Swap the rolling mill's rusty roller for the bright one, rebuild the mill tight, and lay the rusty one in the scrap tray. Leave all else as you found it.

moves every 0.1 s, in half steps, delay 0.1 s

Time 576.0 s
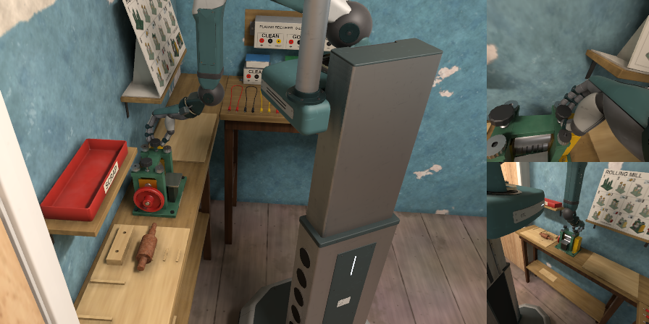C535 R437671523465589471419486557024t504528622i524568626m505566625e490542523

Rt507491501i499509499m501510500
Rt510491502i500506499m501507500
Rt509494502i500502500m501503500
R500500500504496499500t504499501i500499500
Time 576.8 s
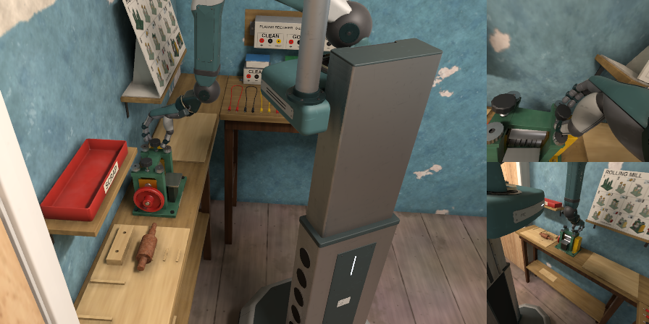C535 R437671523475595481410485541040t515519624i524574625m507574625e491540523

R498498492544454487500
R498500492543452491500
R500500492545452497500
R502500493544454503500
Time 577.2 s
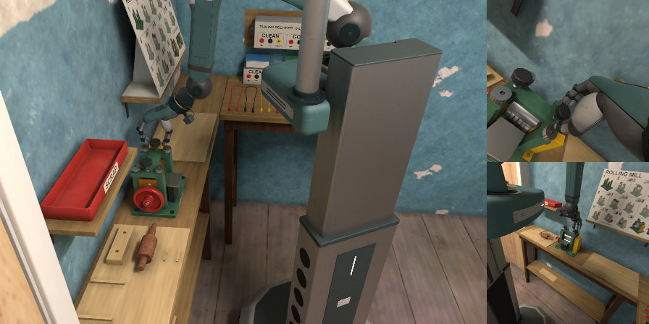C535 R437671523486599508401486502040t515520624i524574625m507574625e492537520

R504502493543456508500
R504502493539462509500
R502502493529472507500
R503502495520482505500
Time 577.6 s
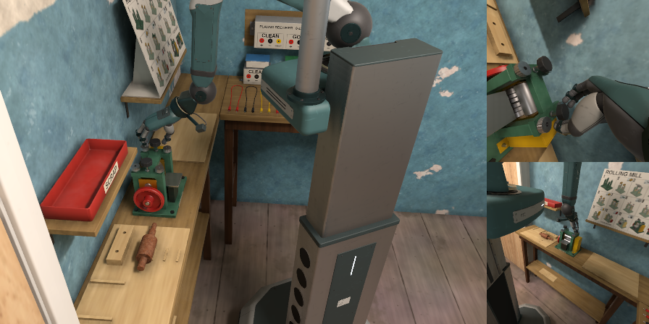C535 R437671522475591532407486467039t515520624i524574625m507574625e491538518

R502500500509492504500
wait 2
Ri500499500
Rt500504500i500495500m500496500
hold
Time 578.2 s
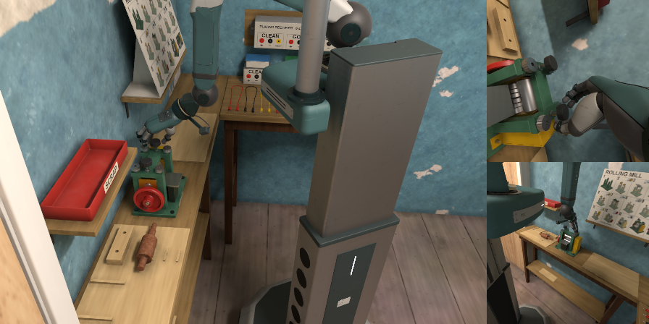C535 R437671522471589536409486461039t515520624i524574625m507574625e490540517

Rt500504500i500495500m500496500
Rt500503500i500495500m500496500
Rt500503500i500495500m500496500
Rt500503500i500495500m500496500
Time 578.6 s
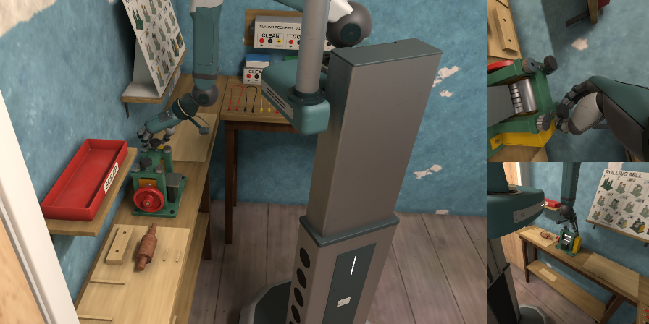C535 R437671522471589536409486461030t515524624i524568625m507569625e490540517

Rt500499500i500500499m500496500
Rt501508499i499496499m500497499
Rt502521494i498489497m499492497
Rt504533488i498483495m499486494
R500500502491508496500t503525492i498487496m499490496
R497498505477522491500t503523493i498486496m500489496
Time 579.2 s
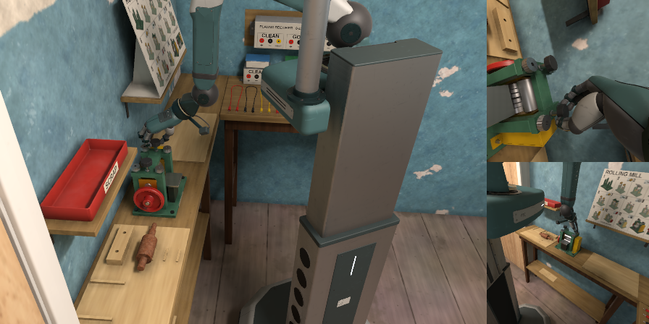C535 R437671522472589535409486462024t514527624i524566625m506566625e490540517

R497496505467530492500
R498496507465536492500t505527491i498485495m499487495
R498498509464538495500t507530489i497484495m499486494
R500496508464538497500t509533487i497483494m499484493
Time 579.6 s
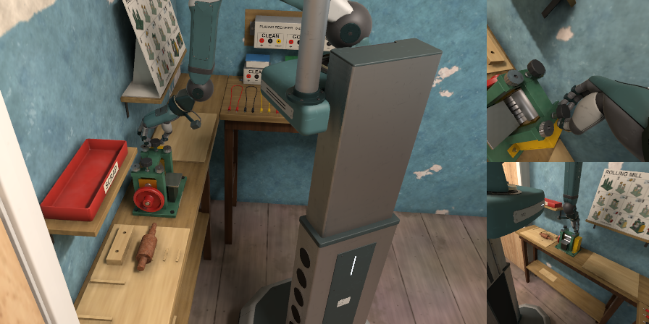C535 R437671522484597517402486488023t510527624i525564625m506566625e491537519

R500496508465538500500t511533487
R500498508466538504500t513532487
R502498508465540507500t515532487
R502498510465540509500t517532488
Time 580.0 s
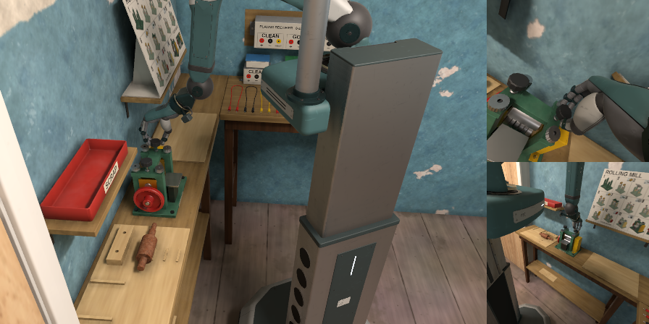C535 R437671522484599495403486519021t506528623i525563625m507566625e492537521

R504500509466538513500
R504500509465536517500t519531488i495483494m498483493
R506502507469532516500t521531487i496482493
R503502503477524514500
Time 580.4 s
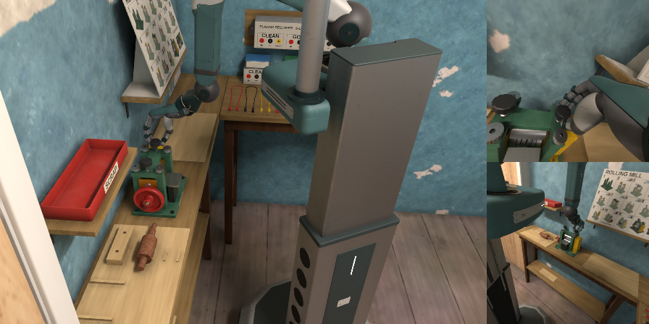C535 R437671523471593476414486549020t506530622i525565626m506564624e491540523

R502502501486514510500t522531487i496479492m500486494
hold
Rt523529488i495477491
R498500499
Rt521529488i495477491
Rt512514497i496489497m500493498
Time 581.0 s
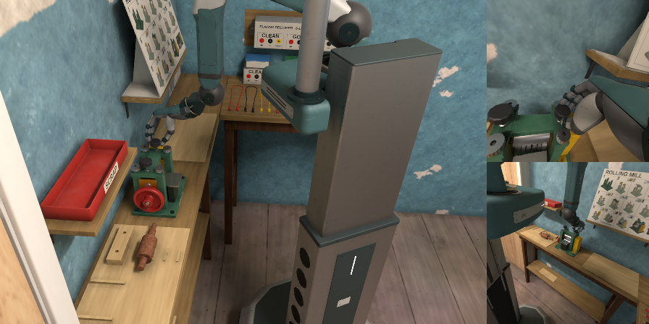C535 R438671524465589471419486557019t506531622i527566626m506564624e490542524

Rt499500500i499501500m499500500
Rt500498500i499503500m500502500
Rt501496500i500504500m500504500
Rt505491501i499509499m501509500
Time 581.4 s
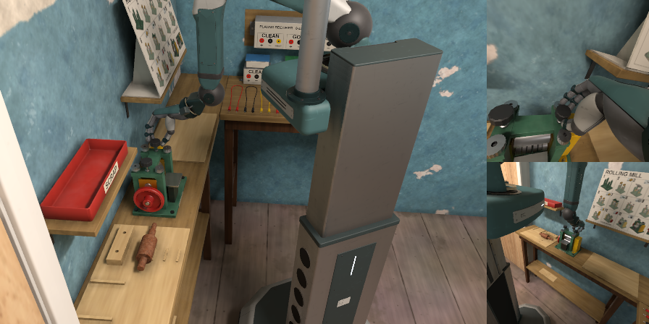C535 R438671523464589471419486557024t504529622i526568626m506567625e490542524

R500500502500500500500t509490502i498507499m501510500
R500500502t511491502i498504499m500505500
Rt507496501i499500500
Rt503500500
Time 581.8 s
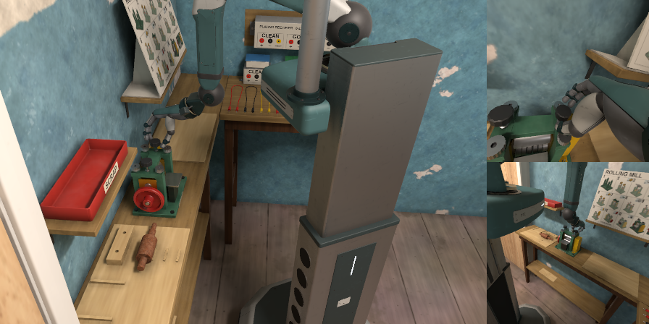C535 R437671523464589471419486557042t514519624i524575625m506575625e490542524

Rt500502500
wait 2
R500498498511490493500t500499501
R497498497520480489500
R495498497524476488500t500499500
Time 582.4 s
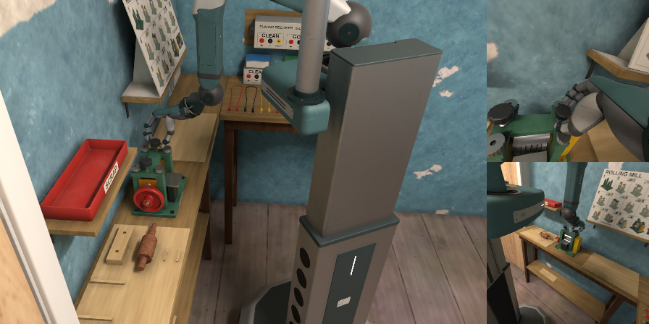C535 R437671523467590473417486554040t515520624i524574626m506574625e490542523

R497496497524476488500
R499492496524474488500
R499488494524474490500
R499478486521476493500
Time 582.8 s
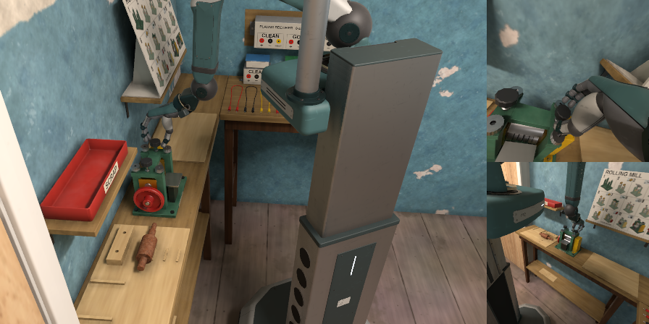C535 R437671523480597485407486535041t515519624i524574626m506574625e492538522

R497470478516478496500
R499478469518476498500
R499488463520470497500
R497494462522470497500
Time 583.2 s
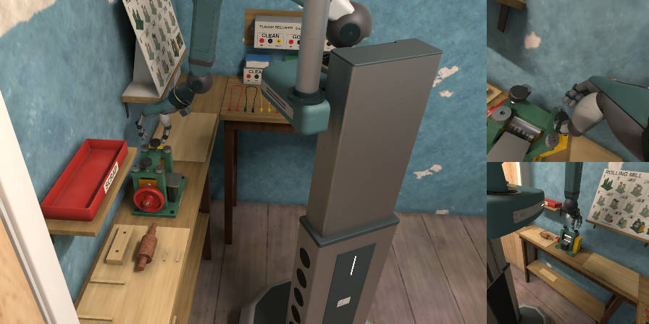C535 R437666519485599496402486515041t515519624i524574626m506574625e494533519

R497496462520470497500
R499496463520470497500
R499496463520468497500
R501498461520468497500
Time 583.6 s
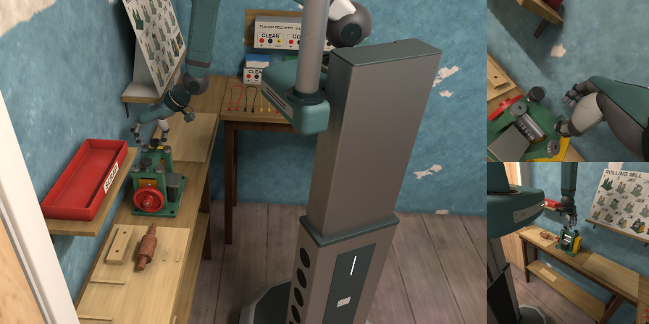C535 R436665512487599509401488489041t515519624i524574626m506574625e495531513

R501498461520468499500
R498496459520468499500
R499496461520468499500
R501496461521468501500
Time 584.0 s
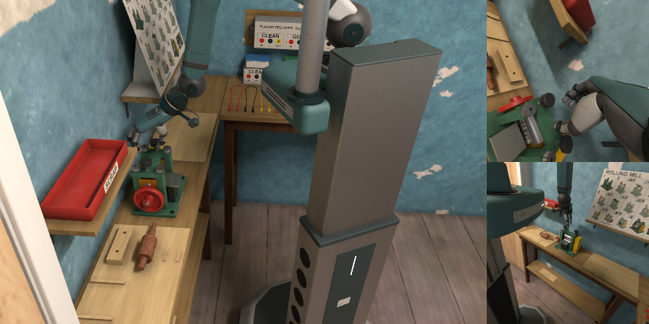C535 R436664504484596522407493464041t515519624i524574626m506574625e496530508

R501500463519470501500
R500518475512480499500
R501536485506490499500
R500536494502496500500
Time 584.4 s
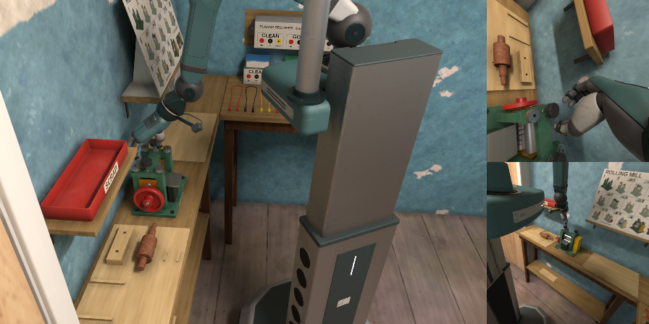C535 R436665497479593531417499445041t515519624i524574626m506574625e495531503

R500526498
R502514500
hold
hold
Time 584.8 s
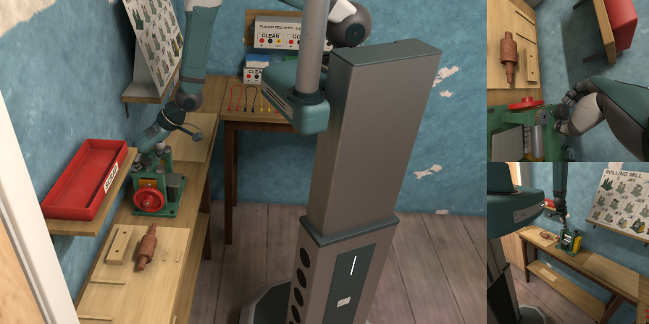C535 R436671497478592532418500443041t515519624i524574626m506574625e492536502

hold
Rt500505500i499494500m501496500
hold
Ri500494500m500496500
Rt500504500i500494500m500496500
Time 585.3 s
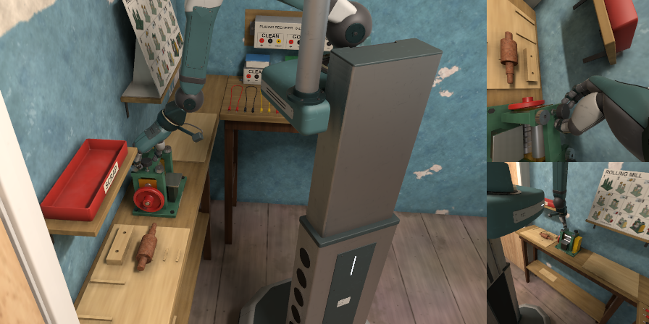C535 R436671496478592531418500443033t515523624i524569626m507571625e492536502

Rt500504500i500494499m500496500
Ri500499499m500496500
Rt500499500m500496500
Rt500506499i499495499m500498499
Rt502519495i498488498m499493497
Rt502526491i498485496m499489495
R500498500495508497500t502523492
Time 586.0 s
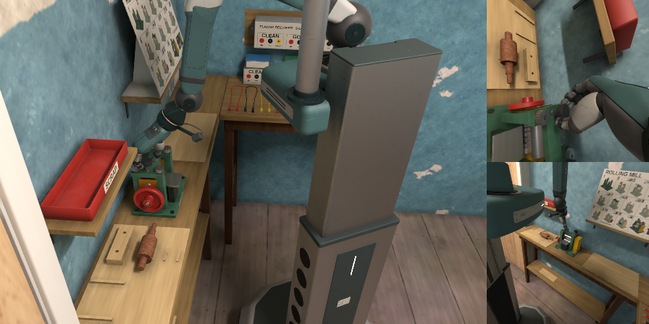C535 R436671496478592531418500443025t515526624i524567625m506567625e492536502

R497498503483522490500t502523493i498485496m500489496
R495496505474534488500
R495496505472540486500
R496498507470542489500t505527490i497485495m500489496
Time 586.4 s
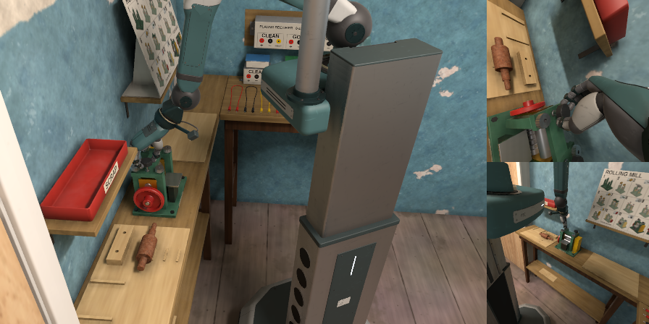C535 R436671496488597523410499456023t513527624i524565626m506566624e493536503

R498498509471542491500t507530488i497484494m499487495
R498498509470544495500t509533487i497483494m499486495
R498498509470544497500
R500498510469544499500i496483494
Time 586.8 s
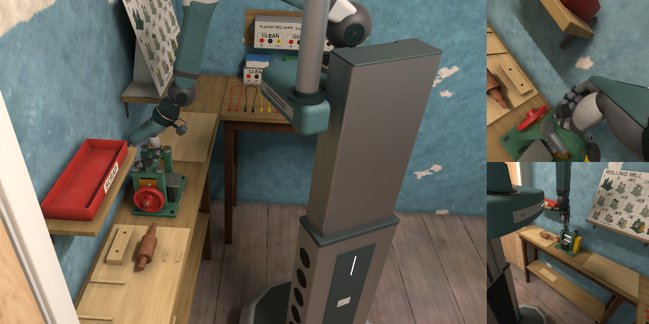C535 R435671496499600502401499487022t510528624i525564625m506566624e493535505

R500498510469544501500t512532487
R502500510468542504500
R502500510468542506500t514532487i497482493m500485494
R504502507471536507500
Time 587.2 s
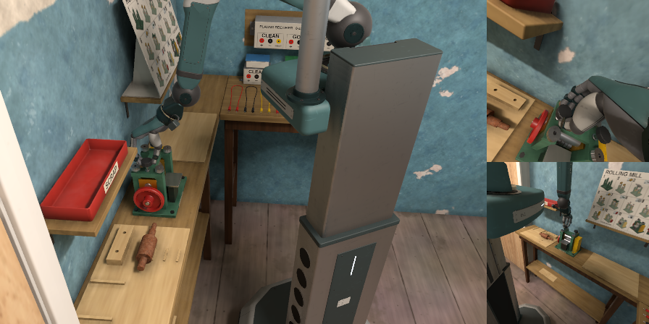C535 R435671497495598480402499520022t509528623i524565626m506566624e492536507

R503502503477528508500i497480492
R500500502485518506500
Rt518531487i495480492
hold
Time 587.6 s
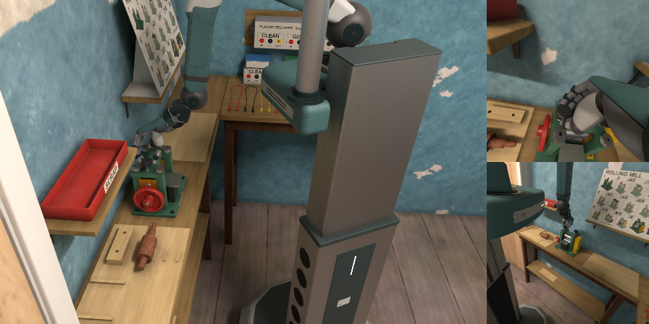C535 R436671497485593465408500540020t507530623i526565626m507565625e491538508

hold
Rt511516496i498489497m499492498
Rt499500500i501500500m500499500
Rt500498500i501502500m500502500
Rt500496500i500504500m501504500
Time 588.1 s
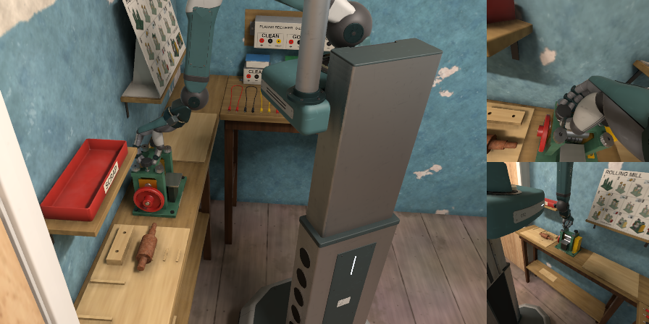C535 R436671497485592465408500540022t507529623i526566626m506566625e491538508

Rt504492500i500510499m500509500
R500500502t507491501i499508499m500510500
Rt508493501i498505499m500504500
Rt505498501i498500500
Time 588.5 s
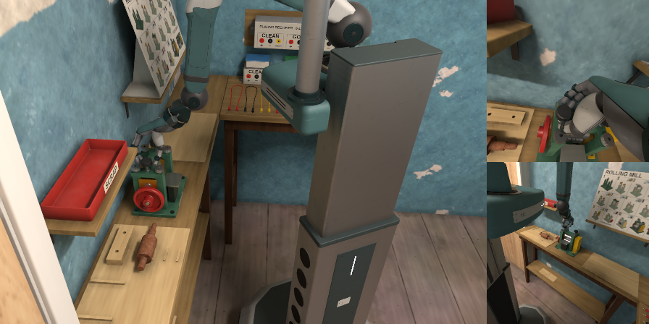C535 R435671497484592465409500540037t509521623i526574625m506574625e491538508

R500500498508490498500
R497500497521474493500
R497498495533460490500t501501500
R499498494537452493500
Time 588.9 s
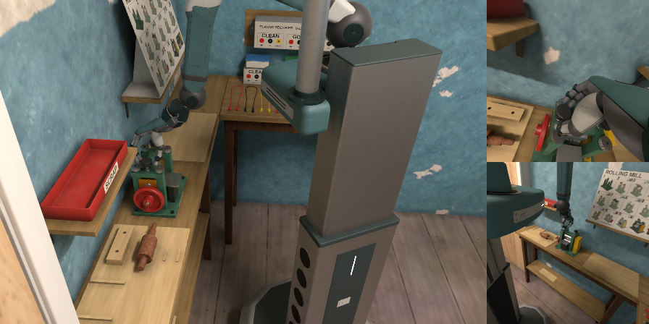C535 R435671497490595471405499532040t514519624i524574625m507574625e491537508

R498496492538448497500
R500498492539446499500
R500500492538446503500
R502500491537446507500
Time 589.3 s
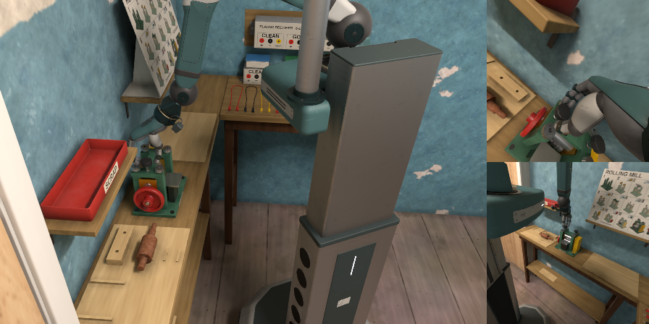C535 R435671497499600498400499494039t515520624i524574625m507574625e493535506

R504500493535448510500
R507502494534452514500
R505502495528460514500
R505502495521472511500
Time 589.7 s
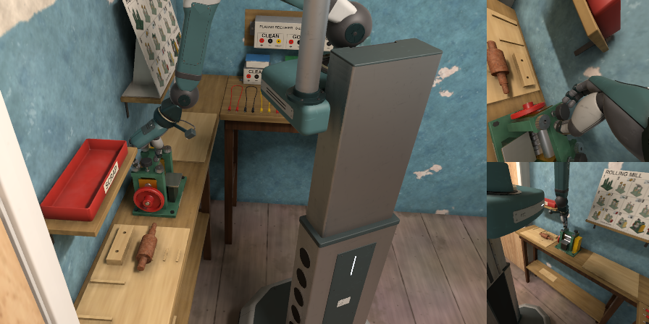C535 R435671497487596524410499455039t515520624i524574625m507574625e493536503

R503500497512484507500
R500500500505494503500
R500500500
hold
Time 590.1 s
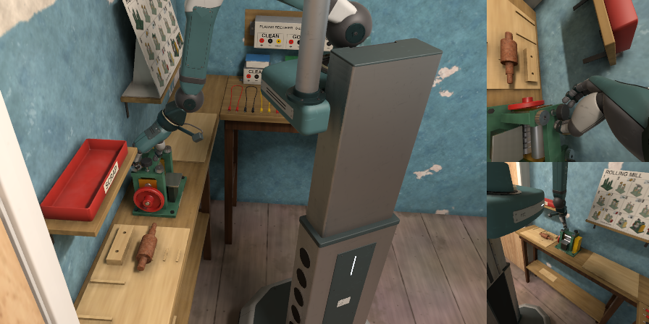C535 R436671496478592532418500443039t515520624i524574625m507574625e492536502

hold
Rt500504500i500495500m500496500
hold
Rt500504500i500495500m500496500
Rt500503500i500495500m500496500
